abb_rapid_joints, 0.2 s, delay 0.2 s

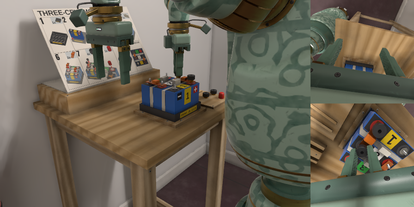R joints 104 20 -101 114 -116 96 14, 382 -35 132, 0 0 -100, -77 64 0, 22. L joints 131 61 -120 133 131 -95 5, 355 255 183, -1 0 -100, 100 0 -1, 80. Torso joints 337. Base. Camera -107 615 336, 63 -69 -36, -74 -67 -2
T_ROB_R: MoveAbsJ [104.3,19.8,-100.6,113.6,-116.0,95.6,13.7], vmax, fine, tool0;
T_ROB_R: g_MoveTo 21.5;
T_ROB_L: MoveAbsJ [130.5,61.2,-120.5,132.7,130.6,-95.4,4.7], vmax, fine, tool0;
T_ROB_L: g_MoveTo 79.8;
Set_torso [336.7];
Set_base [0.0,0.0,0.0];

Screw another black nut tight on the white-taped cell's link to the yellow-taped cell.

T_ROB_R: MoveAbsJ [98.9,20.5,-95.3,113.4,-122.0,102.6,63.4], vmax, fine, tool0;
T_ROB_R: g_MoveTo 0.0;
T_ROB_L: MoveAbsJ [130.5,61.3,-120.5,132.7,130.5,-95.4,4.6], vmax, fine, tool0;
Set_base [-0.1,0.0,0.0];
